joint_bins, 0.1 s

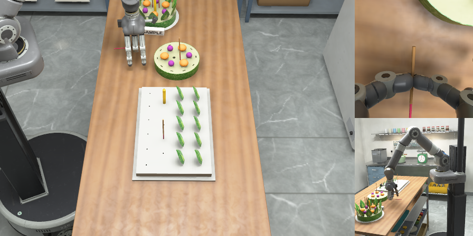R joints -20 41 -14 111 3 35 98, 562 61 43, 0 -5 -100, -30 -95 5, 0, tips 0 -13 158, 30 95 176, 0 7 160, -30 94 176. Torso joints 868. Base. Camera 182 -1234 1293, 25 55 -80, 92 -40 1

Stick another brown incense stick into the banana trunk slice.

125 121 125 136 127 112 129 0 128 128 128 128 128 128 128 128 128 128 128 128 128 128 128 128
